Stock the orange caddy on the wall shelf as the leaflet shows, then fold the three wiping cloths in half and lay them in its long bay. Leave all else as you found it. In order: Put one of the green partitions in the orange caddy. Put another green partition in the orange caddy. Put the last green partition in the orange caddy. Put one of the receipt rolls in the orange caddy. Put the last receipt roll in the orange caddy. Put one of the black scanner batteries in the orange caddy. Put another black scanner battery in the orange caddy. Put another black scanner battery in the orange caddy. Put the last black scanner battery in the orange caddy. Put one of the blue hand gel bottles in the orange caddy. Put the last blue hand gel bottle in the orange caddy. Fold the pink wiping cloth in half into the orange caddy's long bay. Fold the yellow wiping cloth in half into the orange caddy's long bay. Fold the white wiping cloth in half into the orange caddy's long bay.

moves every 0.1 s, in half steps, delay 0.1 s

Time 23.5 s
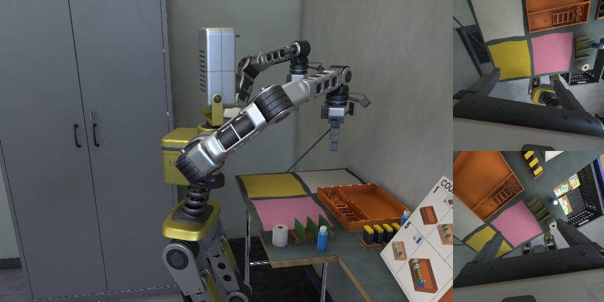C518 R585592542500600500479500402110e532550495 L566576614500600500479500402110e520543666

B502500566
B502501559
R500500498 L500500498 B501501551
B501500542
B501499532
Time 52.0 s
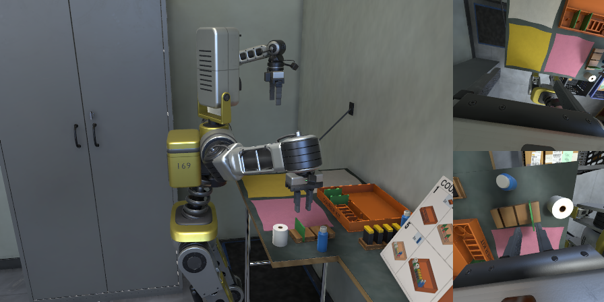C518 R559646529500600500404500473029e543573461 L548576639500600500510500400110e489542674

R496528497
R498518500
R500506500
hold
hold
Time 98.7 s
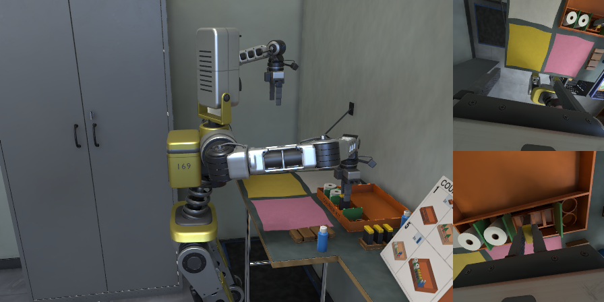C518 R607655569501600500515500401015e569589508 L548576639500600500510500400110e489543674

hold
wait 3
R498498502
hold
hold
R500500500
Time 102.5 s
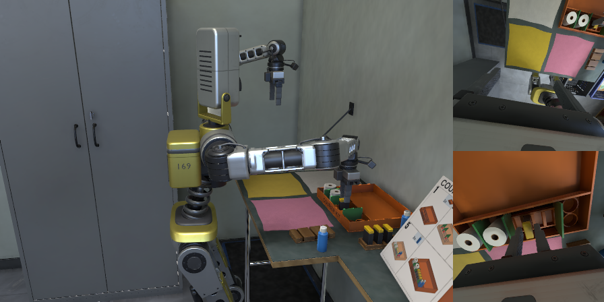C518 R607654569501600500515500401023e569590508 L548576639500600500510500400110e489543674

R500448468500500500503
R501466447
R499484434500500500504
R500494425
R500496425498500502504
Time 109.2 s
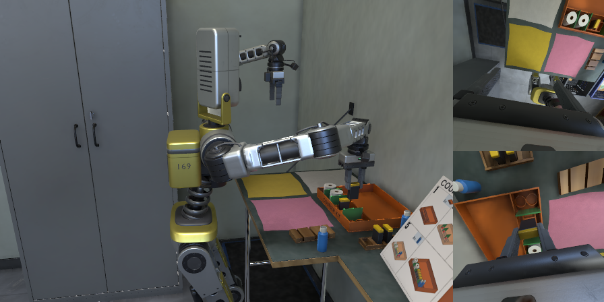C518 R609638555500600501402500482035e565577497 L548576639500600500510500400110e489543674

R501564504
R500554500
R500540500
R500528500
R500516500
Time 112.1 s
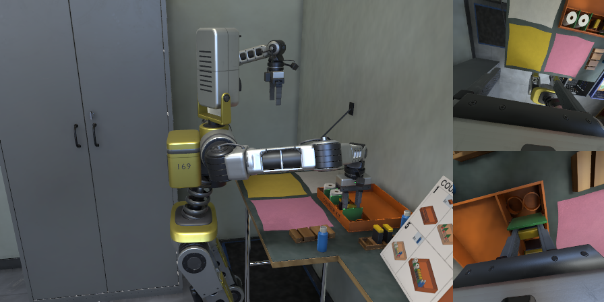C518 R609659557500600500401500485035e568587499 L548576639500600500510500400110e489543674

R500502500500500500500
hold
R500500500
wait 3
R500490500
R500476500
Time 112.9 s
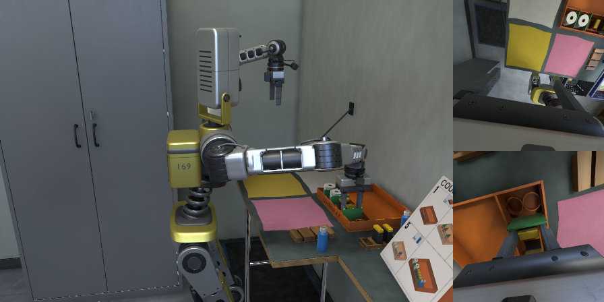C518 R609659556500600500401500485045e568587499 L548576639500600500510500400110e489543674

R500460500
R500452498500498500500
R501450490500488500500
R504456481500478498500
R504472473498470498500e491482481
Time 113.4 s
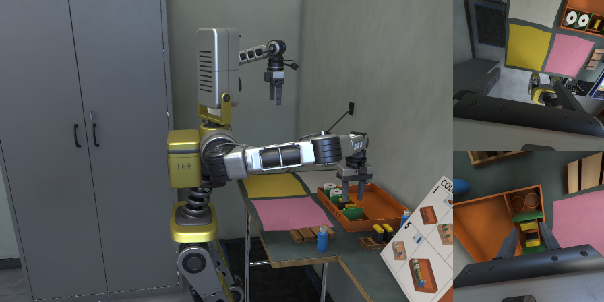C518 R609648555500600500402500479045e567583498 L548576639500600500510500400110e489543674

R504486471498466498500e493490481
R504496469498466498500e493494479
R504498469498466498500e495500480
R506498471498468498500
R506498471498468498500
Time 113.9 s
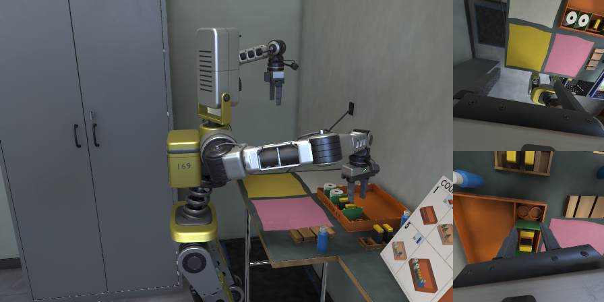C518 R610645547502600499413502450045e565580492 L548576639500600500510500400110e489543674

R504498471498466498500
R504498471500466498503
R504498471500466498500
R504498471498466498500
R504498471497466496500
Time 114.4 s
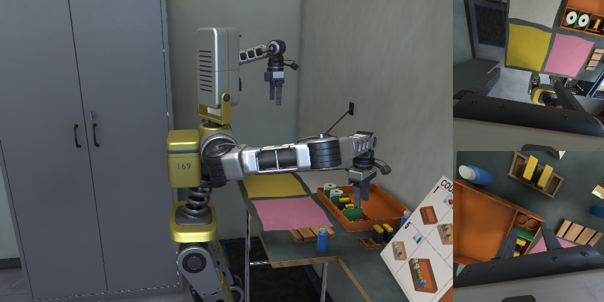C518 R611644539505600499433502426048e563581486 L548576639500600500510500400110e489543674

R506496471497466496500
R506496471498468498500
R504498471498468498500
R504498471498466498500
R504498471498466498500
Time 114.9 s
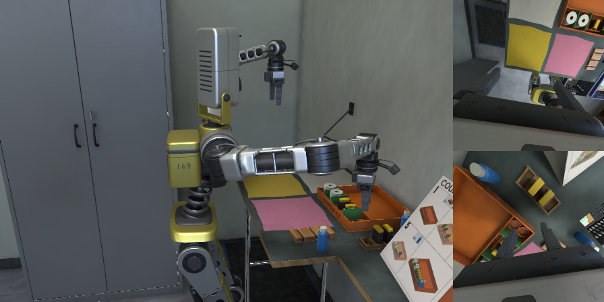C518 R613644531507600499460502408048e560582480 L548576639500600500510500400110e489543674

R504498471500466498500
R504498471500466498500
R504498471498466498500
R504500471498466498500e490496485
R506502471498466498500
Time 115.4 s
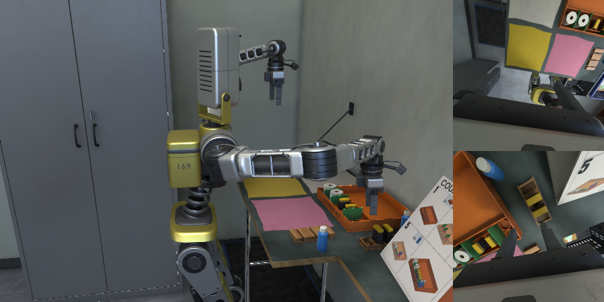C518 R614643524509600501491501400048e557583474 L548576639500600500510500400110e489543674

R510508470498468498500
R516530472498476498500
R521548473500482498500
R514556482
R507552493
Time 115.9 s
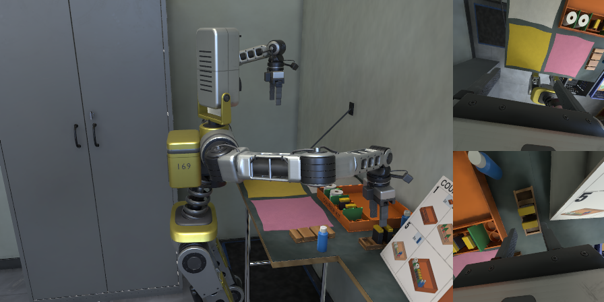C518 R618650516510599502515501401048e556586471 L548576639500600500510500400110e489543674

R504542499
R500530500
R500516500
hold
hold
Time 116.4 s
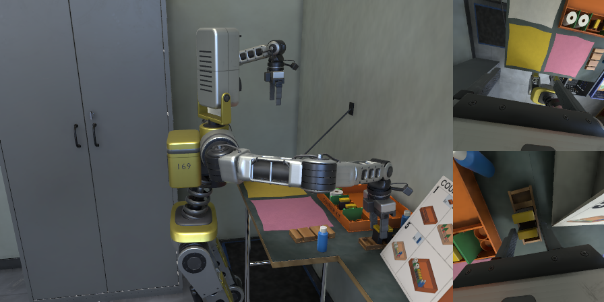C518 R619659516511599502514501401048e556590471 L548576639500600500510500400110e489543674

hold
R500498500500500500493
hold
R500500500
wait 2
R500500500500500500493
hold
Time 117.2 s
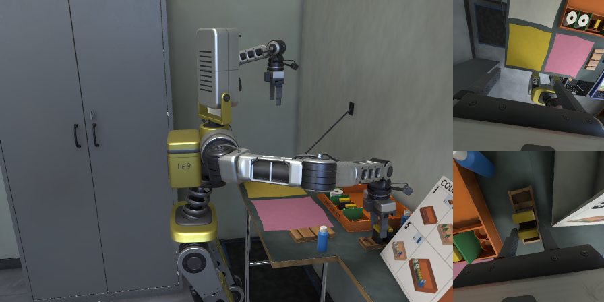C518 R619659516511599502514501401035e557590471 L548576639500600500510500400110e489543674

R500500500500500500493
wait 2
R498500500500500500504
hold
R500500500
hold
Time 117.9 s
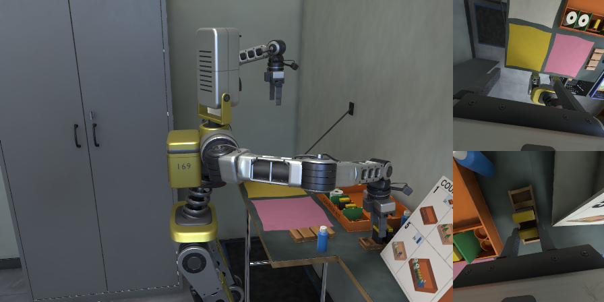C518 R618659516511599502514500401035e556590471 L548576639500600500510500400110e489543674

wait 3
R500490500
R500478500
R500462500
R500452502
R499440506
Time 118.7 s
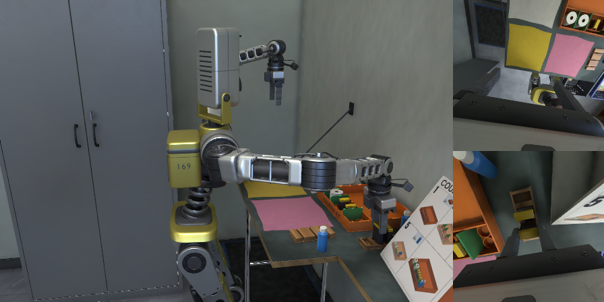C518 R618654516511599502514500401035e556589471 L548576639500600500510500400110e489543674

R498434512
R497436523500508500500
R494446533500518500500e507468521
R493466539500528500500
R491484542500532500500
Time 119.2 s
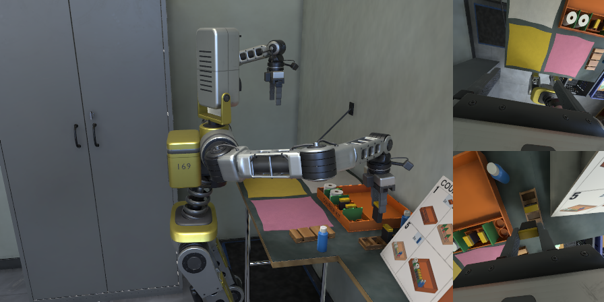C518 R618638520511599501508500400035e556582473 L548576639500600500510500400110e489543674

R493494541500532500500
R493498541500532500500
R491500542500532500500
R491500542500532500500
R491500542500532500500
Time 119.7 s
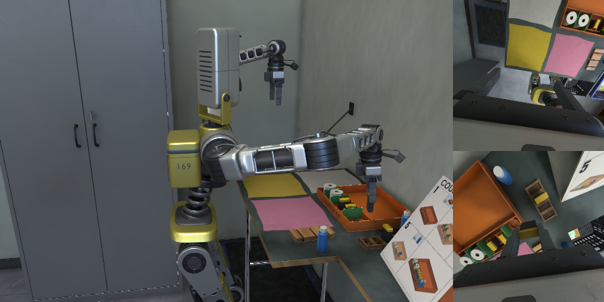C518 R615636532511599498478500402035e560579481 L548576639500600500510500400110e489543674

R493500539502532500500
R491500540502532500500
R491498542500532500500
R491498542500532500500
R491498542500532500500
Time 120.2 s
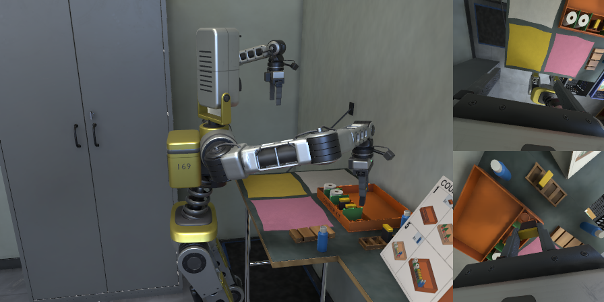C518 R613636543510599495450500413035e563577489 L548576639500600500510500400110e489543674

R491500542500532500500
R491500542500532500500e507490539
R491500542502534500500
R491498542502534500500
R491498542500532500500
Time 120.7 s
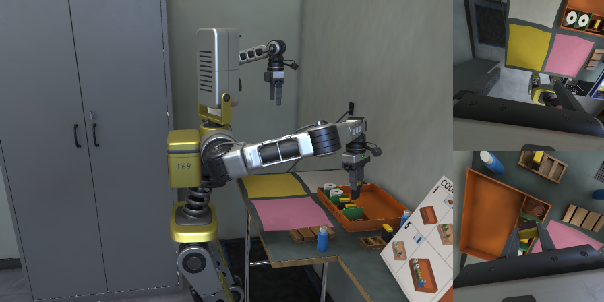C518 R611636554507599492426500433035e565575499 L548576639500600500510500400110e489543674

R491500542500532500500
R491500542500532500500
R491500542500532500500
R491500542500532500500
R491500542500532500500
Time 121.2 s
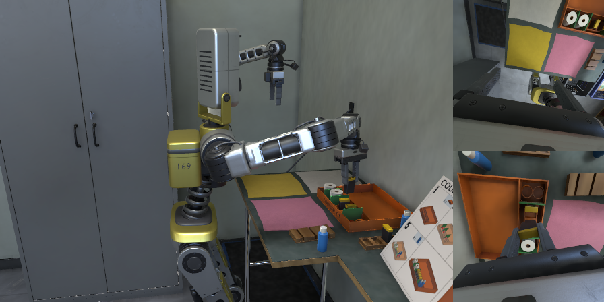C518 R608636565505599490409500459035e566575510 L548576639500600500510500400110e489543674

R491504540502532500500
R491514538502530500500
R495538525500520500500
R500560512
R501562504500502500500
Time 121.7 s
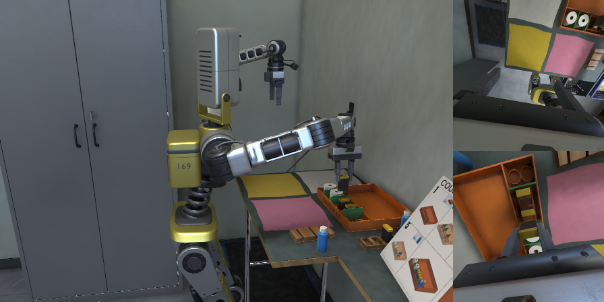C518 R606640575502599490401500484035e567578520 L548576639500600500510500400110e489543674

R500552500
R500538500
R498528500
R500514500
hold
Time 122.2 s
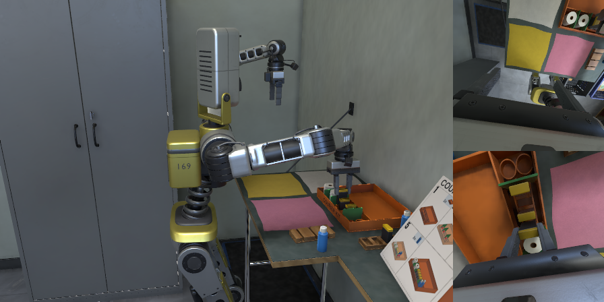C518 R606652576502599490401500485035e568584521 L548576639500600500510500400110e489543674

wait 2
R500500500
hold
R500502500
hold
R500504500
R498506500
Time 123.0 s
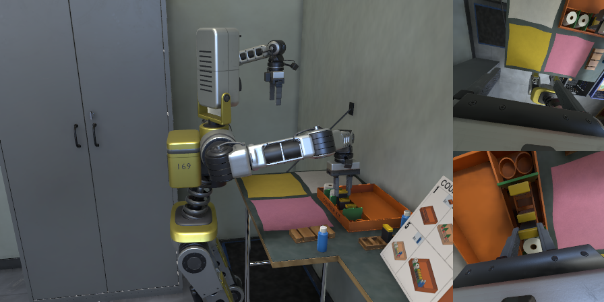C518 R606653575502599490401500485035e568585521 L548576639500600500510500400110e489543674

R500508500
R500510500
R500510500
R500508500
R500508500
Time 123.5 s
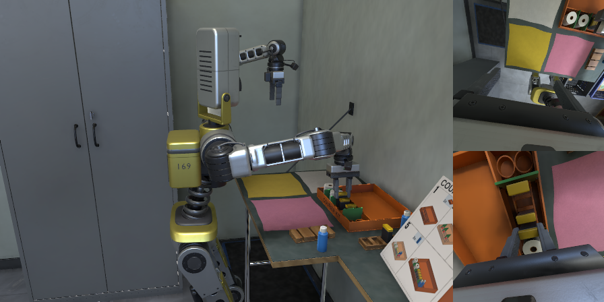C518 R606656575502599489401500485035e568586521 L548576639500600500510500400110e489543674

R500508500
R500508500
R500508500
R500508500
R500508500
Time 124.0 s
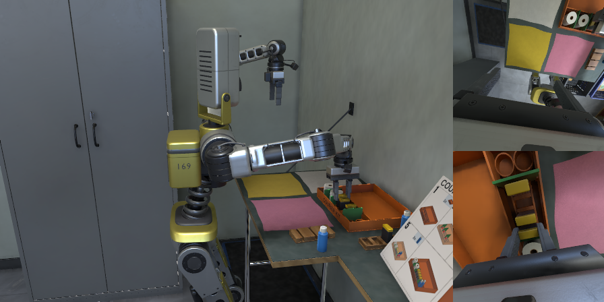C518 R606658575502599490401500485035e569587521 L548576639500600500510500400110e489543674

R500508500
hold
R500500500
hold
hold
